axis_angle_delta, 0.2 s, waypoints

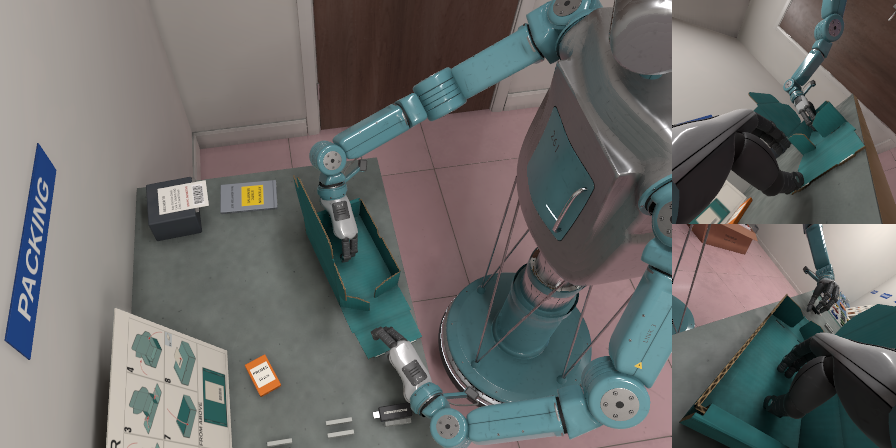R 539 -71 18, 6 0 -100, -13 99 0, 40, tips 16 19 125, 21 73 125, 4 75 125. L 495 204 48, 29 -64 -71, -29 65 -70, 41, tips 15 -19 124, 21 -75 125, 4 -75 125. Base. Camera 647 650 1211, -7 -55 -84, -99 16 -2

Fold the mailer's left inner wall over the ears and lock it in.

right position: 0.0 -0.2 -1.0; rotation: -0.92 0.10 -0.38 0.4; gripper: 4.3; thumb: -0.1 0.0 0.0; index: 0.0 0.4 0.1; middle: 0.0 0.0 0.0
left position: 0.7 -1.0 0.1; rotation: -0.50 0.73 -0.48 0.2; gripper: 4.1; thumb: 0.0 0.0 0.0; index: 0.0 0.0 0.0; middle: 0.0 0.1 0.0
base: 0.0 0.0 0.0
